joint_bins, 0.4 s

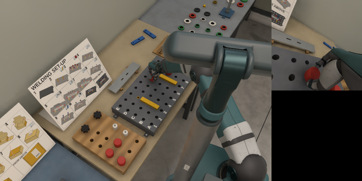R joints -47 65 73 4 0, 533 524 907, 2 1 -100, 68 73 2, 21, tips 16 21 124, 16 70 125, 6 44 63. Torso joints 759. Base. Camera -366 183 2050, 53 27 -80, 45 -89 0

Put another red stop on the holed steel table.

128 132 126 126 128 15 128 128 128 128 128 128 128 128 128 128 128 128 128
